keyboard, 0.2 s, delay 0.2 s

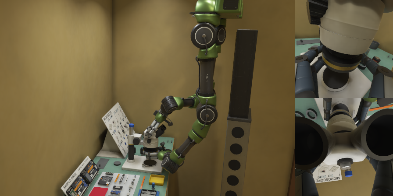R 32 589 1579, -52 85 6, -20 -6 -98, 97, tips 0 -57 145, 12 57 146, -12 57 146. L 44 711 1576, -66 12 74, 73 -11 67, 74, tips 0 46 145, 12 -54 147, -12 -35 146. Base. Camera 1591, 1 23 97, 100 -3 0

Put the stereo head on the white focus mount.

R> x14 L> r1 z3 thumb 0 10 0 index 0 -14 -1 middle 0 -3 0
